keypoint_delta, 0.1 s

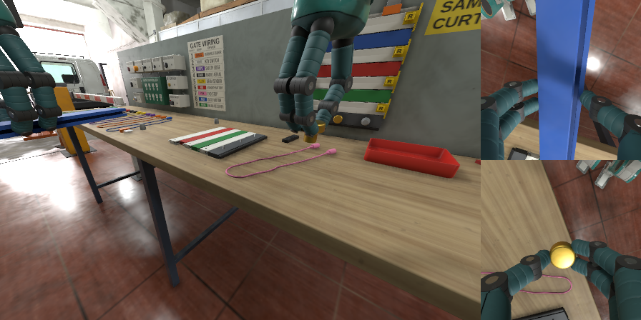R 92 41 218, 0 100 1, -82 1 -57, 20, tips 0 -19 145, 12 19 146, -12 18 146. L -277 39 216, 2 100 0, -96 2 29, 42, tips 0 30 145, 12 -30 146, -12 -30 146. Base. Head 0 24. Camera 1056, 0 40 91, 100 0 0

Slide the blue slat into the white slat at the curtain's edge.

R499500501488501492513500509t500510497i500493498m500493498 L499501501514499496486499504t500474492i500521494m500522493 B526530447 E499500
